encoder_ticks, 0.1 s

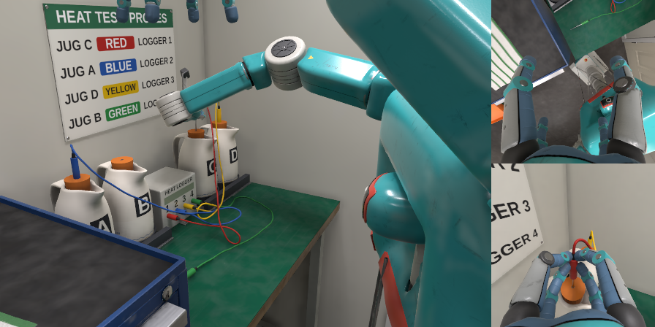R joints 95 58 -114 64 42 -96 -109, 588 -609 306, 8 -98 -15, -71 5 -70, 12, tips 0 -10 122, 11 0 122, 0 15 122, -14 0 123. L joints 145 9 -114 22 -23 115 -45, 417 -36 543, 0 0 -100, 0 -100 0, 126, tips 0 73 123, 73 0 123, 0 -73 123, -73 0 123. Torso joints 413. Base. Camera 230 468 532, 18 -92 -34, -98 -19 0
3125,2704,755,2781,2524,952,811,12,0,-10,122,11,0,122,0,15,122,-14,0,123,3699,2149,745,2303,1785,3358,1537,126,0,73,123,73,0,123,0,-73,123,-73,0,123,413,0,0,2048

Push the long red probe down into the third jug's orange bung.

3089,2683,755,2755,2526,969,832,0,0,2,115,-6,0,112,0,-3,112,4,0,112,3698,2149,745,2304,1785,3357,1537,126,0,73,123,73,0,123,0,-73,123,-73,0,123,413,0,0,2048
